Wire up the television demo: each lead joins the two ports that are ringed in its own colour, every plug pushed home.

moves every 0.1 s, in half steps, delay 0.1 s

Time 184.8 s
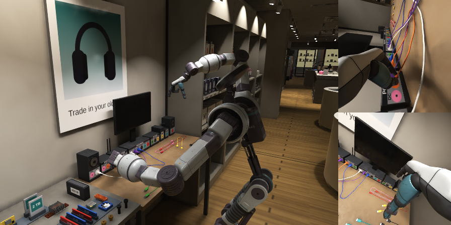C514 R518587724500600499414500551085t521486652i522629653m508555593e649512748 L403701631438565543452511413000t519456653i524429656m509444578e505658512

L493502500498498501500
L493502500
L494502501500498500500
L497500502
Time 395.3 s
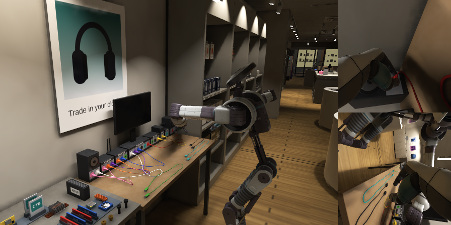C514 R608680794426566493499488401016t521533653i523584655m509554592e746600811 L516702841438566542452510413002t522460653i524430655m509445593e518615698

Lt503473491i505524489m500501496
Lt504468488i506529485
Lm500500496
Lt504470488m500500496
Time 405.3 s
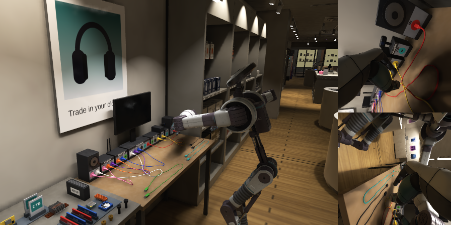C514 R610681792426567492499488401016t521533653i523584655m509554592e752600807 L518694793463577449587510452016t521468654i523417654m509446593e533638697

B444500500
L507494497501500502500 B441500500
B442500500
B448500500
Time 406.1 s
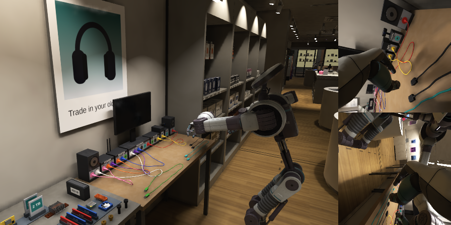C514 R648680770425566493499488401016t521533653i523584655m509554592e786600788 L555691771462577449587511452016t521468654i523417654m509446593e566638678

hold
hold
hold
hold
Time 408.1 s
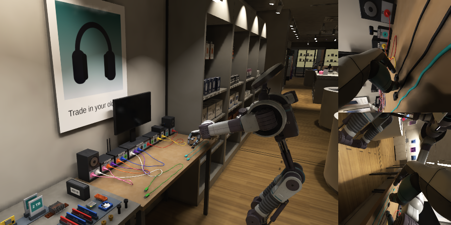C514 R647680771426566493499488401016t521533653i523584655m509554592e785600788 L555712772457565437587510451017t517468653i523415655m509446593e577650685

hold
Lt508502500
Lt507499501i500501500
Lt505497501i500504500
hold
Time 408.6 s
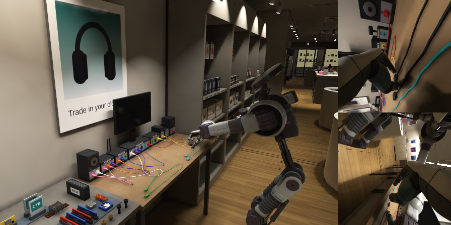C514 R647680771426566493499488401016t521533653i523584655m509554592e785600788 L555712772457565437587510451016t517467652i523416655m509446593e577650685

Lt505496500i500504500
Lt505495500i501504500
Lt505495500i501504500
Li500504500
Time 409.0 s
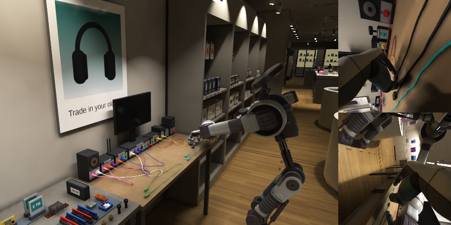C514 R647680771426566493499488401016t521533653i523584655m509554592e785600788 L555712772457565437587510451011t516465653i524421655m509446593e577650685

Lt505495500i500504500
Lt505495500i500505500
Lt505494500i501505500
Lt505494500i501506500
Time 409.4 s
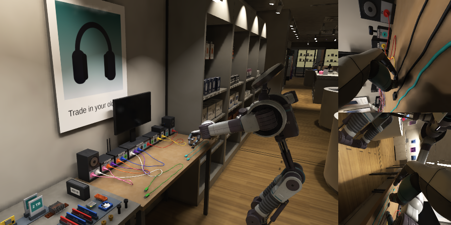C514 R647680771426566493499488401016t521533653i523584655m509554592e785600788 L555712772457565437587510451008t517463653i523423655m509446593e577650685

Lt505496499i501505498m500500499
L497506499500500500500t505490497i502511496m500500497
Lt506484495i503516494m500501496
Lt506483495i503517494m500501496
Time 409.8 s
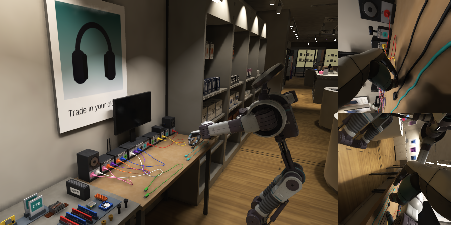C514 R647680771426566493499488401016t521533653i523584655m509554592e785600788 L555712772457565437587511451006t517461653i524425655m509446591e577650685

Lt505484496m500500496
Lm500500496
Lt505485496m500500496
hold
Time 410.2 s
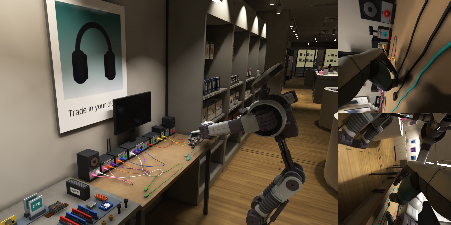C514 R647680771426566493499488401016t521533653i523584655m509554592e785600788 L555712772457565437587511451004t517460652i524425655m509446586e577650685

L499502498m500500496
L497484499500502500500
L492462497500506500500m500500496
L475436493500518500500t504487497i502514496m500499497
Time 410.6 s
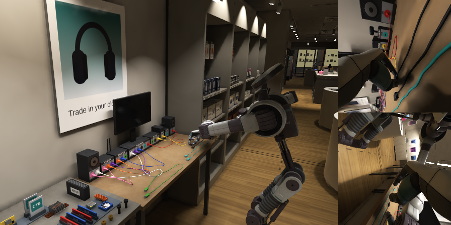C514 R646680771426566493499488401016t521533653i523584655m509554592e785600788 L554710772456565438586511450005t518461653i524425655m509446582e577649685

L459428485500530500500t503492499i501509498m500499497
L442440482502542499500t503493499i501508498
L432458479502548499500t502490497i501509497m500499499e417476403
L427472477500550500500t502488497i502511497e423482392
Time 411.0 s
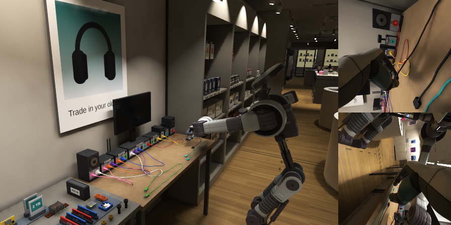C514 R647680771426566493499488401016t521533653i523584655m509554592e785600788 L544697770442565451571511431006t519462653i524425655m509445579e563641674

L428482479500552500500t502486496i502512496e428474389
L428484479500554500500t502485496i502514495
L429494476500554500500t502484495i502516494
L427498477500552500500
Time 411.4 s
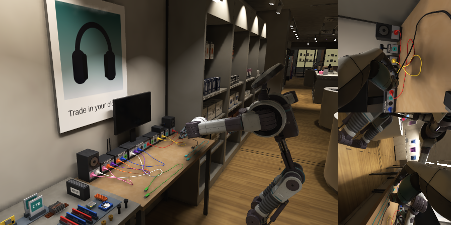C514 R646680771426566493499488401016t521533653i523584655m509554592e785600788 L527693766427565479536510407006t518461653i524426655m509444579e545634645

L425502478500552500500i502515495e459466389
L421504480502554499500e465462395
L418506481502554499500e473464403
L414510483499554498500e480464419
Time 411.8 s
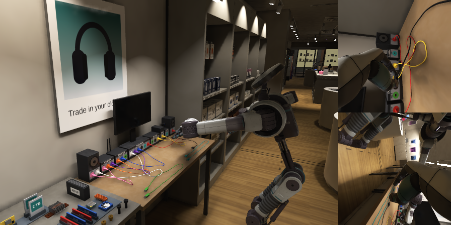C514 R646680771426566493499488401016t521533653i523584655m509554592e785600788 L512693763424565504503510401006t518461653i524426654m509444579e539629629

L411514486499554498500e486458443
L405520491501550497500e491448474
L403524498501546497500e493442509
L414528507501536497500e499452538
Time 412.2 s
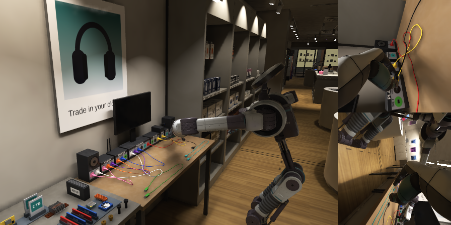C514 R646680771426566493499488401016t521533653i523584655m509554592e785600788 L491697762432565534463510407006t518461653i524426655m509444579e536617618

L429526511502524499500
L449520513500514500500t503486496i502513496
L467520510t503485496i502514496
L484508509t503486496i502513496
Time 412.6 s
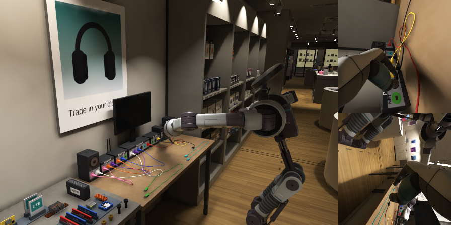C514 R646680771426567493499488401016t521533653i523584655m509554592e785600788 L480701764437565542452511413006t518461653i524426655m509444579e536614626

Lt503491498i502508498
L500500500500500500500t502493499i501507498
hold
hold
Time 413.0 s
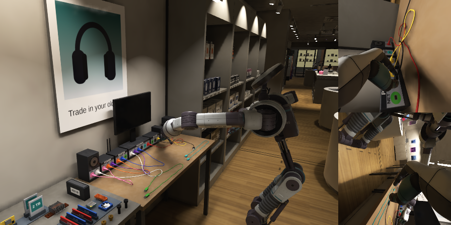C514 R646680771426566493499488401016t521533653i523584655m509554592e785600788 L479702765437565542452511413006t518462653i524426655m509444579e537614629

Lt502492498
Lt502491498
L496498502502494499500i501508498
L493496503506490498500
L493498503506492498500
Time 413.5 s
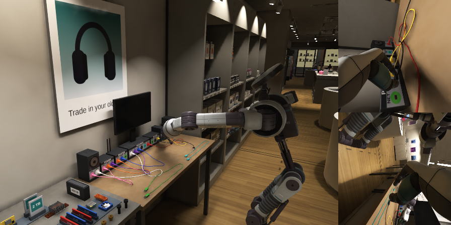C514 R646680771426566493499488401016t521533653i523584655m509554592e785600788 L478702765436565541454511412006t518462653i524425655m509444579e537614628

hold
L496498502
L497500499
L498500501
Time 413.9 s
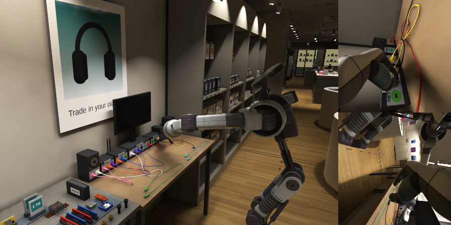C514 R646680771426566493499488401016t521533653i523584655m509554592e785600788 L477701765436565541457514411006t518462653i524425655m509444579e537617627

L500500504
L497500503
L496502500
L496500500
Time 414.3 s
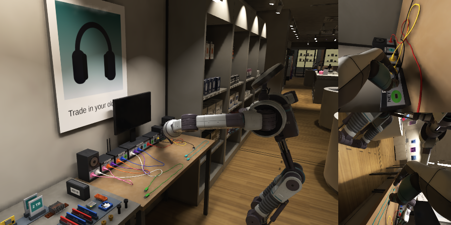C514 R646680771426566493499488401016t521533653i523584655m509554592e785600788 L477701766436565541457514411006t518462653i524425655m509444579e537617628

L499500503
L497500503
L496500500
L496500502t501490497i502510497
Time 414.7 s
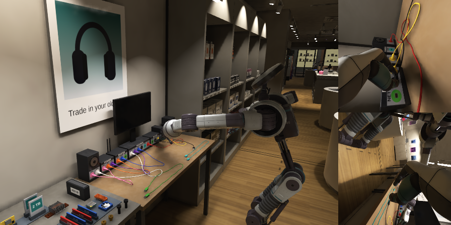C514 R646680771426566493499488401016t521533653i523584655m509554592e785600788 L476701766436565541457514411006t518462653i524425655m509444579e537617629

L497500503t501488496i502512496
L494502502t501486496i502514495
L494502501t501484496i502515495
L494502501t502482495i503517494
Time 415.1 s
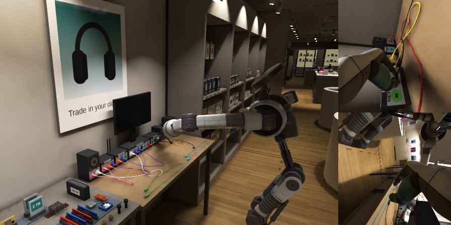C514 R646680771426566493499488401016t521533653i523584655m509554592e785600788 L476701766436565541457514411006t518461653i524426655m509444579e537617629

L493500505t502480494i503518493
L494502507494500502500
L492502508489500505500
L490500507500500500500i503518494
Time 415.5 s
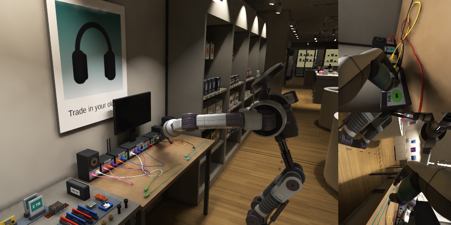C514 R646680771426566493499488401016t521533653i523584655m509554592e785600788 L476701766435565540457512411005t518461653i524427654m509444579e537616631

L499502503500500500500
L499506498
hold
hold
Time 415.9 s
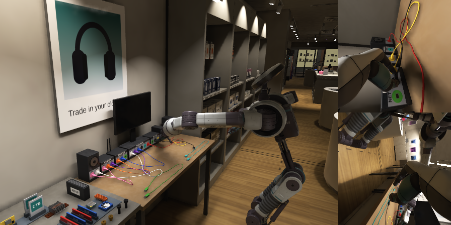C514 R646680771426566493499488401016t521533653i523584655m509554592e785600788 L476701767435565539457510410005t517461653i524427655m509444579e537614632

hold
hold
L498502501
hold
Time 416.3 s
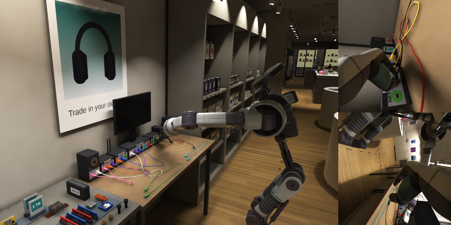C514 R647680771426566493499488401016t521533653i523584655m509554592e785600788 L476701766435565538457510410005t517461653i524426655m509444579e537614632

hold
L499500503
hold
hold
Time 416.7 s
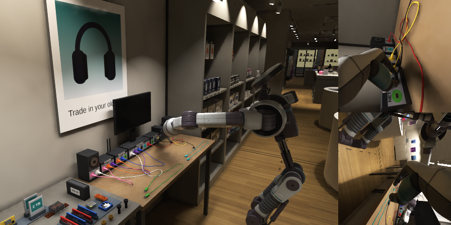C514 R646680771426566493499488401016t521533653i523584655m509554592e785600788 L476701766435565538457510410005t517461652i524426655m509444579e537614632

L502500504
L502500506
hold
hold
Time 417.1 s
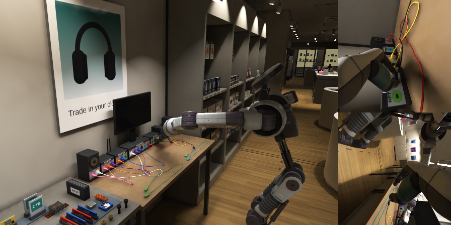C514 R646680771426566493499488401016t521533653i523584655m509554592e785600788 L476701767434565538457510410005t517461652i524427655m509444579e537614632

L500500504t505476492i504522491
L495502504506502498500t506466487i505531486
L492502506507502497500t506465486i505532485
L492504506498502501500i504532485
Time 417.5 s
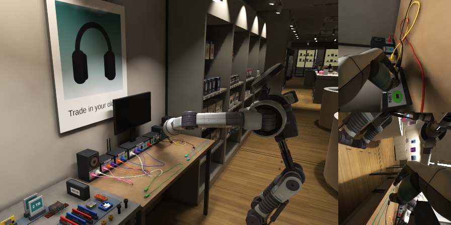C514 R647680771426566493499488401016t521533653i523584655m509554592e785600788 L476701766435565540457512410004t517460652i527427655m509444579e537616631

L491502510493502505500
L490502511506500498500
L484506509517500488500
L482508510510502493500t508465487
